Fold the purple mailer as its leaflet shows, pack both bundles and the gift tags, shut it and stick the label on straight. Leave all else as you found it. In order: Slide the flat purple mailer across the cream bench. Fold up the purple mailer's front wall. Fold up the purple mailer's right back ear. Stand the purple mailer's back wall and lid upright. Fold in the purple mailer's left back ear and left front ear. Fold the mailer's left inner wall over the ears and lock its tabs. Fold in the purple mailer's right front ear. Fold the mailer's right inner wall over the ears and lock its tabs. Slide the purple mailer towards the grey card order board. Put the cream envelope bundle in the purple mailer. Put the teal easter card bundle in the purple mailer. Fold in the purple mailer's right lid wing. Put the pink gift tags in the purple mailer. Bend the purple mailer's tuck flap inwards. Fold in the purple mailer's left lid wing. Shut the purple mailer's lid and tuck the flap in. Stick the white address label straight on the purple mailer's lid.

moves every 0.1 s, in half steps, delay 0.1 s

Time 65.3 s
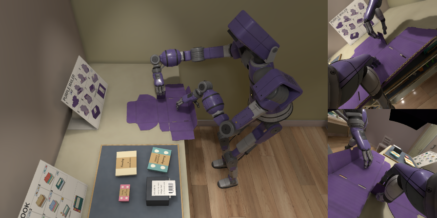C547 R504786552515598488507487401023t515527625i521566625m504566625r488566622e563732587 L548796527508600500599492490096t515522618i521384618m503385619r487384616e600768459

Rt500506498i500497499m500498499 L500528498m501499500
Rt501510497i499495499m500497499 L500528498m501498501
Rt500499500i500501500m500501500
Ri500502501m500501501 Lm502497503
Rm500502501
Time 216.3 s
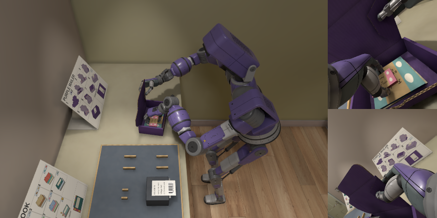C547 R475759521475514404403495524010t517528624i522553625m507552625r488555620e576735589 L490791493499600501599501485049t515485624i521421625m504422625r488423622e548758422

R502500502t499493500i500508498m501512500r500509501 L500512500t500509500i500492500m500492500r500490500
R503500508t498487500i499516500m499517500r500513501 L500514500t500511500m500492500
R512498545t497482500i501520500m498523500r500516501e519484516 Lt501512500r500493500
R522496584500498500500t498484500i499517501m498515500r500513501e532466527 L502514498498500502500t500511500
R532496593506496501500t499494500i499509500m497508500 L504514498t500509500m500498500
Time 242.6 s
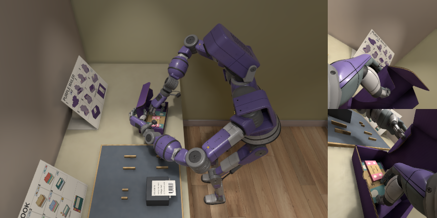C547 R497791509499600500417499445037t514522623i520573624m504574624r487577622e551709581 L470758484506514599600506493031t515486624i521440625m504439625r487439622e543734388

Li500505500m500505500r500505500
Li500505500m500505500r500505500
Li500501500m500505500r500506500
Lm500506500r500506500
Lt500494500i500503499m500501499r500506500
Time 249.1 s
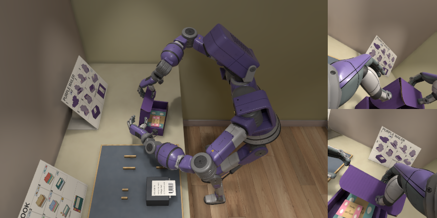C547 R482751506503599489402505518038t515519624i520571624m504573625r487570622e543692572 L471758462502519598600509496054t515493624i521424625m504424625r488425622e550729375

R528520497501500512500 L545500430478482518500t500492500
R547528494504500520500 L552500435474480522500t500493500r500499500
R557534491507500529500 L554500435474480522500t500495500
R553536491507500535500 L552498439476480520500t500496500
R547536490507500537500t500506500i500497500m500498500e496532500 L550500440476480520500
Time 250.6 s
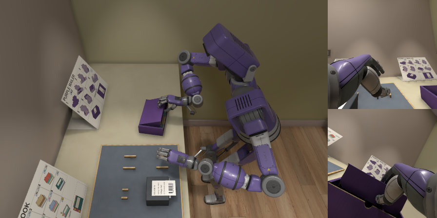C547 R504774502429570503431429513035t514521624i520570625m504572625r487571622e543728565 L509759411435555551572567518045t516484624i521423625m504423625r487423622e628747368

Rr500498499 L552504437474478522500
L552506438474478522500
L550506438476480522500
Rr500499500 L548506438476480522500
L550506436474478522500
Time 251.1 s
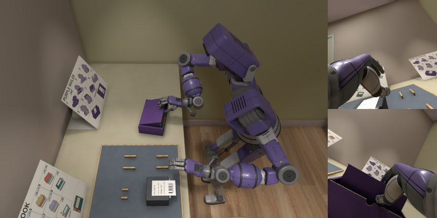C547 R504775502428569503432428513035t514521624i520570625m504572625r487571621e543729565 L523759392415548521551585511045t515484624i521423625m504423625r487423622e648752387

L550506438474478522500
Rt502507499 L545510444476482520500
L537514449480484518500
L522524462485488513500e491532551
L502536480491492507500e481532534
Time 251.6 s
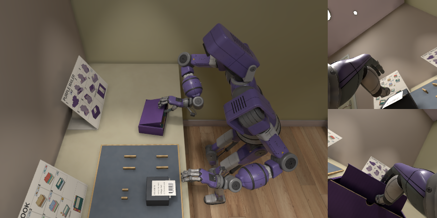C547 R505775502428569503432428513035t515521624i520570625m504572625r487571622e543729565 L532762379407537501537593501045t515484624i521423625m504423625r487423622e652758404

L487544491e474528518
L480546496e473524508
L478548500e471522505
L480550500e472520503
L486534501
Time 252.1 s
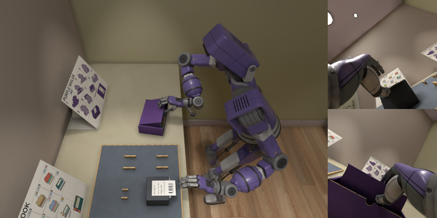C547 R504774502428569503432428513035t515521624i520570625m504572625r487571622e543729565 L528774378407536499536593500045t515484624i521423625m504423625r487423622e645765408

hold
L498502500
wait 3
L500500498
L502498496
hold
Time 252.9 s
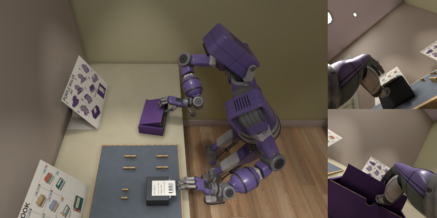C547 R505775502428569503432428513035t515521624i520570625m504572625r487571622e543729565 L527776377407536499536593500045t515484624i521423625m504423625r487423622e644766407

hold
hold
R496498500497498484500t501504500i500498500m500499500r500499500e514496521 L484502499t499496500i500504500m500504500r500505500
R496494502495496467500t500501500i500499500m500499500r500499500 L470504499i500505500r500506500
R496494502494496461500t500499500i500501500m500501500r500501500 L466506499t500496500m500504500
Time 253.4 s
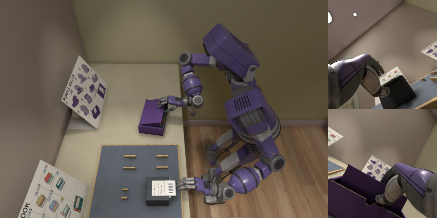C547 R505774502438579500422439513037t515519625i520570625m504572625r487570622e545727569 L524776377407536499536593500039t515481624i521427625m504427625r487427622e642767406

R496496502494496461500t500499500i500502500m500502500r500502500 L472504499t500496500i500503500m500503500
R496498502494498459500r500503500 L474504500t501494499i500503500
R496500502492500459500 L476502500t500499500i500501500
R498502500494500459500r500501500 L484502501t500496500i500503500m500501500
R498504500494500461500e501468514 Lt501488497i500507498m500504499
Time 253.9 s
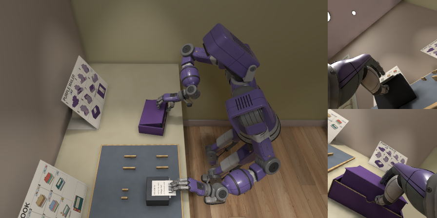C547 R505774502467594495407468515040t515518625i520572625m504575625r487573622e547719575 L518777377407536499536593500032t515477624i521430625m504429625r487429622e637769405

R500510500494500461500 Lt500501500i500499500m500500501
R502518500493500465500 Lm500499501
R502520500496500480500m500498500
R502522500499500492500m500497500 Lm500499500
R504526500
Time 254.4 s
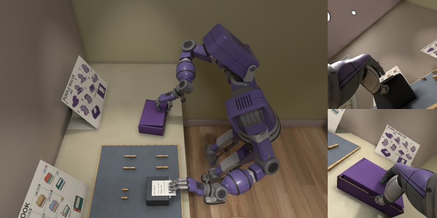C547 R506778502489599491402491516040t515519625i520572625m504575625r487573622e547716576 L518777377407536499536593500033t515477624i521429625m504429626r487429622e637769405

R504528500
Rm500498500
R502506500
Rm500498500
hold
R500500500500498498500t500504500i501498500m500496500r500497500e498492500 Lt500498500i500502500m500503500r500504500
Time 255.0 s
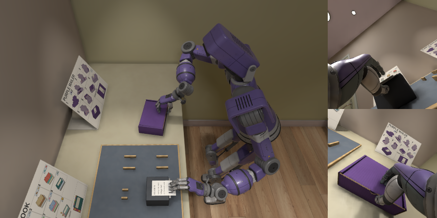C547 R506780502489599491402490516039t515519625i520572625m504574625r487573622e547717576 L518777377407536499536593500033t515477624i521429625m504429626r487429622e637769405

R494478501500492498500t500510500i501492500m500491500r500492500e501476508 Lt500496500i500504500m500506500r500506500
R484458505500484498500t500513500i500489500m500488500r500488500e508464517 Li500504500
R471460509502474500500t500503500i500499500m500499500r500494500e516462524 Lt500496500i500505500m500506499r500506500
R463480513504466500500t500508498i500496499m500498499r500495500 Lt500497500i500505500m500506499r500506500
R459492514504462498500t500503500i500497500m500496500 Lt500497500i500505500m500505500r500506500
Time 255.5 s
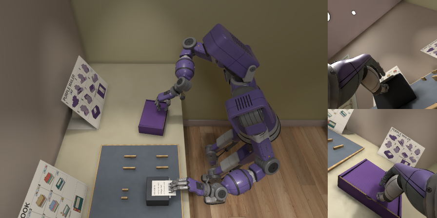C547 R501774504491599492400491497022t515529624i521565625m504566625r487563622e550710580 L518777377407536499536593500021t515472624i521435625m504437625r487437622e637769405

R459492512504462498500t500504499i500497500m500497500 Lt500497500i500505500m500504500r500506500
R459492512504462498500t501508498i500496499m500497499 Lt500497500i500505500m500504500r500506500
R459494512504460498500t500499500i500501500m500499500 Lt500497500i500505500m500505500r500506500
R461494514504460500500t500504499i500497499m500498499 Lt500496500i500505500m500504500r500506500
R459492514504460500500t499497502i500501501m500499501e494468495 Lt500496500i500505500m500505500
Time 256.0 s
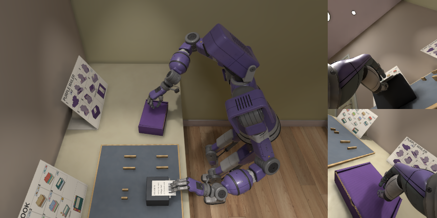C547 R490772507496600493408494462012t516534623i521561625m504561625r487561622e552704582 L518777377407536499536593500009t515468624i521443625m504444625r487446622e637769405

R459492512504460498500t500502500i500499500m500499500 Lt500496500i500505500m500505500
R459492512506460499500t501508498i500496499m500498499 Lt500496500i500505500
R459494512506462501500t500499500i500499500m500499500 Lt499496500
R459494512504462500500i500501501 Lt499496500m500501500
R459492514504460498500 Lt500497499i500503499r500503500
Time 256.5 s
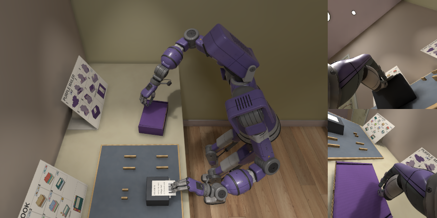C547 R481770510498600496424496435006t516538623i521558625m504560625r487561622e548698578 L518777377407536499536593500001t515464624i521448626m504448626r487448622e637769405

R461492512504460498500 Lt501491497i500506497m500503498r500505500
R461494510504460498500 Lt502486494i499510496m500506497
R463494509504462500500 Lt502483494i499510496r501504498
R477496506502476500500 Lr501505498
R492500503502490500500
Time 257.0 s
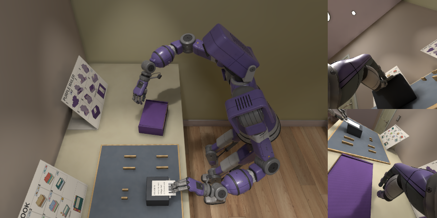C547 R470768513500600499450499413011t515534624i521560626m504560625r487561622e542704572 L518777377407536499536593500000t515462624i520450625m504449625r487451622e637769405

Lr501504498
R500500500
hold
L500502500500500500500e506488482
Le512478461
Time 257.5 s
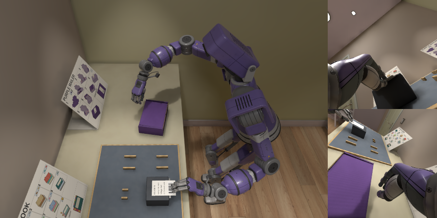C547 R470768514500600500452500412011t515534624i521560626m504560625r487561622e542704571 L518777377407536499536593500000t515462624i520450625m504449625r487451622e637768403

Le513472451
Le510472453
Le509470451
Le505468450
Le501466450
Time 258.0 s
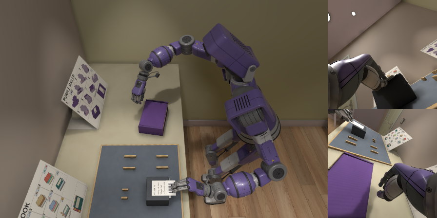C547 R470768514500600500452500412011t515534624i521560626m504560625r487561622e542704571 L518777377407536499536593500000t515462624i520450625m504449625r488451622e639761391

Le499464448
Le495462447
Le489458443
Le483454442
Le477452440
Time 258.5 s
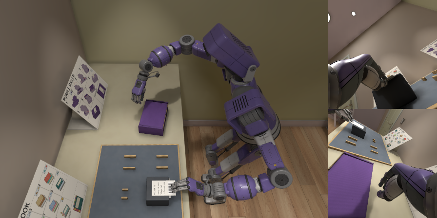C547 R470768514500600500452500412011t515534624i521560626m504560625r487561622e542704571 L518777377407536499536593500000t515462624i520450625m504449625r487451622e637751376

Le469448439
L502498500e472456451
L504490500e492474477
L510482501e512486497
L520474500
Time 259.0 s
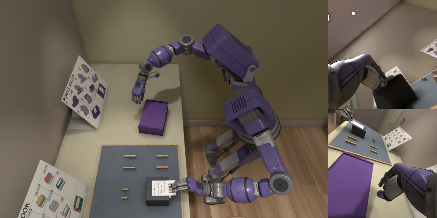C547 R470769514500600500452500412011t515534624i521560626m504560625r487561622e542704571 L519775377407536499536593500000t516461624i520450625m504450625r488452622e633742367

L532464501
L532450501
L528440503
L526434506
L516442524
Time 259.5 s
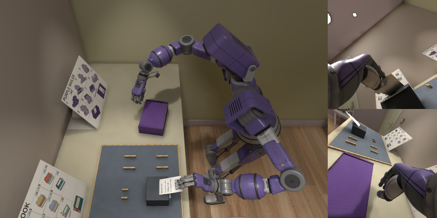C547 R470768514500600500452500412011t515534624i521560626m504560625r487561622e542704571 L527761378407536499536593500000t516460624i520450625m504450625r488455621e643732367

L495462556500504500500e513508513
L478482584500506500500t500487495e494540518
L469492602500506500500e485564527
L466494605500506500500e480578540
L466494607500506500500e477586552
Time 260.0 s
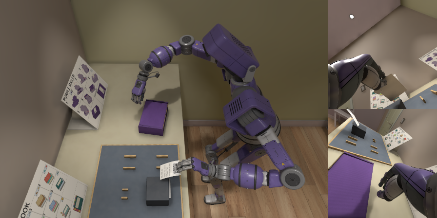C547 R470768514500600500452500412011t515534624i521560626m504560625r487561622e542704571 L522757399407537503537593499000t516460624i520450625m504450625r488455621e643743374

L466496607500508500500e474590566
L464498607500508498500e472594584
L464496607500508498500e471590602
L466494609500508500500e466578605
L464494611500508500500e455564594
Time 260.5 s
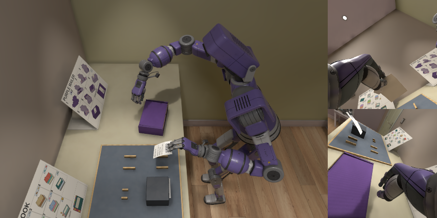C547 R470768514500600500452500412011t515534624i521560626m504560625r487561622e542704571 L512755430407537508536593496000t516460624i520450625m504450625r488455621e636767398

L464496611500508500500e441548555
L464496609500508498500
L466500609500508498500
L472502608500506498500
L478504610500506498500e434522540
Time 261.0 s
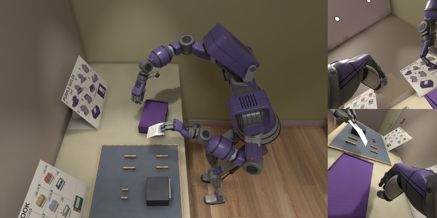C547 R470768514500600500452500412011t515534624i521560626m504560625r487561622e542704571 L503754459408537513537593495000t516460624i520450625m504450625r488455621e619777411

L482506609e427516525
L488510609e422512523
L492514610e421508527
L494514612e422504537
L494514608e441500557
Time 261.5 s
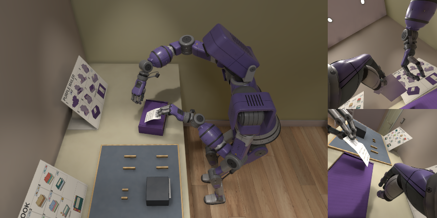C547 R470768514500600500452500412011t515534624i521560626m504560625r487561622e542704571 L500757486408537514537593494000t516460624i520450625m504450625r488455621e599780420

L494514604e461498573
L494516588
L493518560
L493516530
L497510512
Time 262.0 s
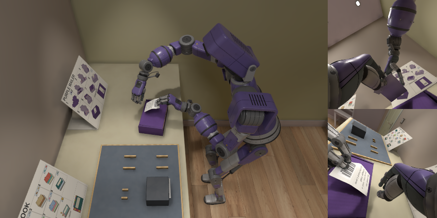C547 R470768514500600500452500412011t515534624i521560626m504560625r487561622e542704571 L498761505408538514537593494000t516460624i520450625m504450625r488455621e592780434

hold
hold
hold
R507504495 L498510496500498500500
R515508487500502500500 L497522494t499487495
R517510486 L501530494
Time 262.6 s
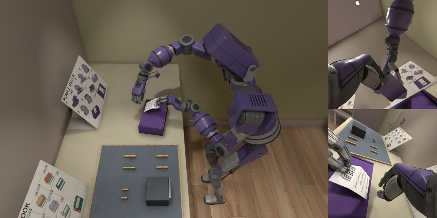C547 R471769512500600500452500412011t515534624i521560626m504560625r487561622e542704572 L498764505408538514537593494000t516460624i520450625m504450625r488455621e592780434

R517510486 L506530497
R518510484 L508530499
R519512486 L510526499
R525528488 L510526499
R531542491e507506509 L510526499
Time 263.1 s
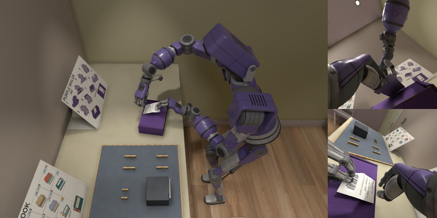C547 R477773509500600500451500413011t515534624i521560626m504560625r487561622e543705573 L500771504408538514537593495000t515460624i520450625m504450625r488455621e593780432

R522540496 L510526499
R512530499 L510524499
R512518499 L506514499
R520510496
R533512495m500501500
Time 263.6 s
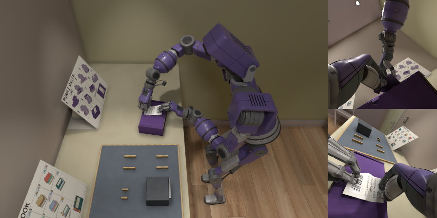C547 R481779508499600500451499413011t514534624i521560626m504560625r487561622e544706575 L502776504408538514537593494000t515460624i520450625m504450625r488455621e594780431

R537512495
R530516497t502498501
R518520500500500498500 Lm501506497
R514526499
R512532499t505496502
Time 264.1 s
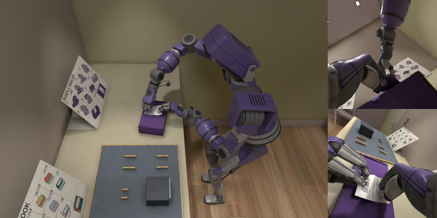C547 R486780507498600499451498413010t512536623i520560625m504561625r487561622e546705577 L502775504408538514537593494000t515460624i520450625m504450625r488454621e594780431

Ri501500500
Rt506495502
Rt507495502
Rt507494502
Rt508494502 Lt499490496i500507497m500504498
Rt508493502 L494498499t500497499i500502499m500501499
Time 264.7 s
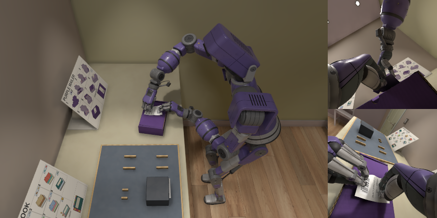C547 R486780507498600500451499413009t512536624i521560625m504561625r487561622e546705577 L503776504408538514537593494000t515461624i521450625m504450625r488454621e594780431

R512534499t509493502 L492496501500498500500t500501500i500499500m500499500r500499500
R512536501t510492502 L490494501t500501500i500498500m500498500r500498500
R512536501 Lt500502500i500498500m500498500r500498500
Rt511492502 L494496499t500502500i500497500m500497500r500498500
L496496500t499506500i500493500m500493500r500496500
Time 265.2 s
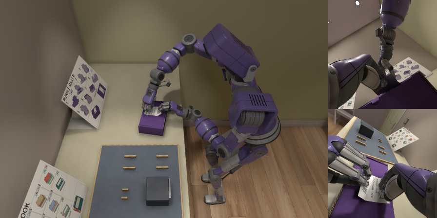C547 R485780507498600500451499413010t513535623i521559625m504560625r487561622e546705577 L501775504408538513537593495000t516463624i521448625m504448625r488451621e594780432

Rt511492503 L500496500t499508500i500490500m500491500r500485501
Rt508494502 L506498501t499508500r500487501
Rt504502500i500498499m500499500 L512498499t499506500r500492500
Rt503507498i499495498m500497499 L516500497t499504500r500497500
L518498498t499501500e507500489
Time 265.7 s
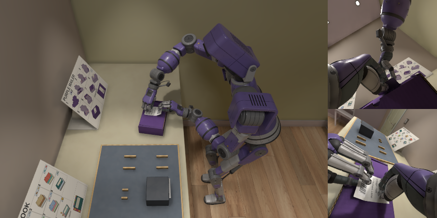C547 R485780507498600499451499413010t513535623i521560625m504560625r487561622e546705577 L503774504408538513537593495022t515475625i521438625m504438625r488438622e595780431

Rt504508498 L522498496t499498499e509500487
Rt502505499i500497500 L530496497t499497499
Rt502506499 L541498496t499495499
Ri500499500 L551496495t498494498
Rt499499501i500503501m500503502r500494500 L557494495t498493498
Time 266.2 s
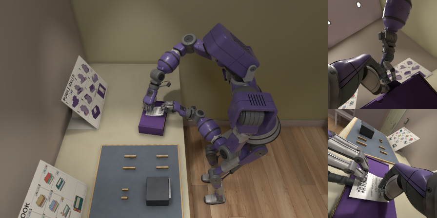C547 R487780507499600499451499413000t517541621i521553623m504556623r487561622e546705577 L508774503408537513537593495022t516476625i521438625m504438625r488437622e599780428

L535498495t500496500
Lt501498501
Rt498496502i500503502 L494502501t501498501
Rt498495502i500504502m500503502
Rt498494502
